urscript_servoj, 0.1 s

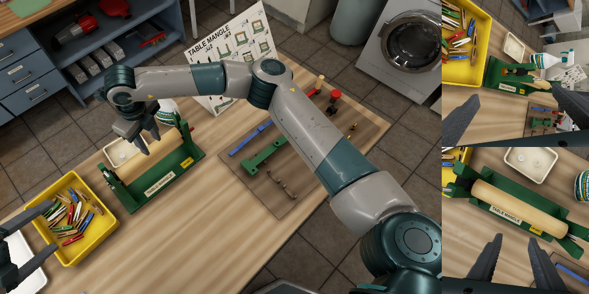R joints 84 49 -75 83 -96 100 43, 680 -389 267, 1 0 -100, -17 -99 0, 46. L joints 88 12 -90 47 135 -61 23, 797 -77 299, 1 -79 -62, 1 -62 79, 128. Torso joints 839. Base. Camera 313 -72 994, 20 -45 -87, -94 -34 -4
servoj([1.4684, 0.8495, -1.3018, 1.4426, -1.6702, 1.7430, 0.7456]) # right
rq_move(163) # right
servoj([1.5280, 0.2094, -1.5746, 0.8284, 2.3614, -1.0573, 0.3928]) # left
rq_move(0) # left
set_torso([0.839])
set_base([0.000, 0.000, 0.0000])

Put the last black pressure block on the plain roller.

servoj([1.4132, 1.0193, -1.2942, 1.6025, -1.6526, 1.7134, 0.6322]) # right
rq_move(162) # right
servoj([1.5294, 0.2136, -1.5754, 0.8385, 2.3602, -1.0528, 0.3971]) # left
set_base([0.000, 0.000, 0.0008])
